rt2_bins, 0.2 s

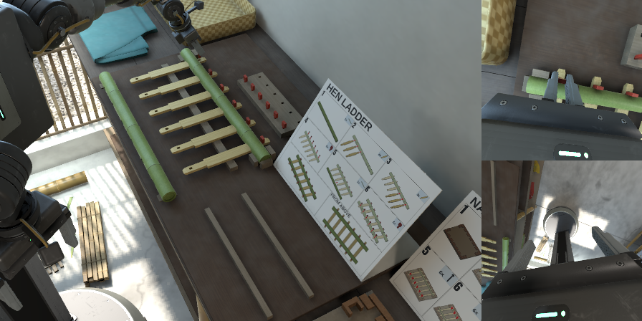R 374 -100 423, 0 0 -100, 0 -100 0, 110. L 10 899 79, 24 35 -91, 83 -56 0, 15. Base. Camera 818 -300 1092, -32 59 -74, 88 48 0

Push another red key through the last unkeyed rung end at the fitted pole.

0 128 128 128 128 128 128 0 128 127 125 128 128 128 255 128 128 128
